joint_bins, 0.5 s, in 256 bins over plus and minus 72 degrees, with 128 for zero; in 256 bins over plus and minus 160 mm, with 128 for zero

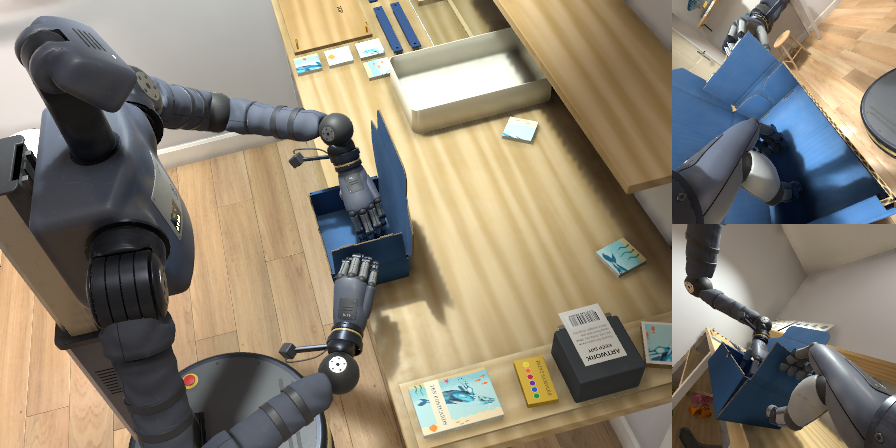R joints -6 33 -21 108 123 -40 -95, 407 -54 873, 32 76 -56, 21 52 83, 55, tips 15 12 124, 21 82 126, 4 82 125, -12 83 122, -27 85 109. L joints 25 40 -39 102 72 -69 -54, 455 144 798, 9 0 -100, -6 100 -1, 54, tips 15 -12 125, 21 -81 126, 4 -82 125, -13 -82 121, -27 -84 109. Torso joints 702. Base. Camera 350 -924 2030, 3 66 -75, 97 -19 -13

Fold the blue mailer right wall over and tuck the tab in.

144 130 116 126 117 128 138 148 128 128 128 127 128 127 128 128 128 128 128 128 128 128 128 128 128 128 128 128 128 128 148 128 128 128 128 128 128 128 128 128 128 128 128 128 128 128 128 128 128 128
